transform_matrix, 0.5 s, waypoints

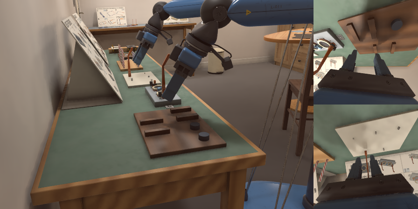R 548 -416 77, 51 -1 -86, 1 100 0, 27. L 540 71 84, 45 -21 -87, 43 90 0, 52. Base. Camera 723 731 302, -20 -92 -35, -97 23 -4
right matrix: -0.859 0.009 0.512 0.548 0.007 1.000 -0.007 -0.416 -0.512 -0.003 -0.859 0.077; gripper: 0.027
left matrix: -0.781 0.430 0.454 0.540 0.373 0.903 -0.212 0.071 -0.501 0.003 -0.865 0.084; gripper: 0.052
base: 0.000 0.000 0.000

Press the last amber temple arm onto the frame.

right matrix: -0.855 0.010 0.519 0.579 0.008 1.000 -0.005 -0.417 -0.519 0.000 -0.855 0.074; gripper: 0.000
left matrix: -0.781 0.430 0.454 0.540 0.373 0.903 -0.213 0.071 -0.501 0.003 -0.865 0.083
